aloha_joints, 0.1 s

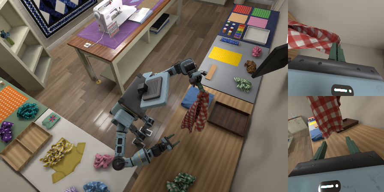R joints 90 67 -66 122 -63 17 -39, 516 -141 216, 45 88 -17, 89 -46 1, 61. L joints 157 26 -68 71 94 -52 103, 576 47 704, 71 -70 -10, 1 -13 99, 2. Torso joints 374. Base. Camera 609 -642 1576, -34 46 -82, 87 49 -8
[2.737, 0.449, -1.188, 1.243, 1.632, -0.912, 1.792, 0.02, 1.571, 1.173, -1.144, 2.133, -1.095, 0.291, -0.683, 0.55, 0.374, 0.000, 0.000, 0.000]

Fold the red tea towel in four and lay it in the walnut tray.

[2.738, 0.449, -1.188, 1.243, 1.632, -0.911, 1.793, 0.02, 1.571, 1.173, -1.144, 2.133, -1.095, 0.291, -0.683, 0.55, 0.374, 0.000, 0.000, 0.000]
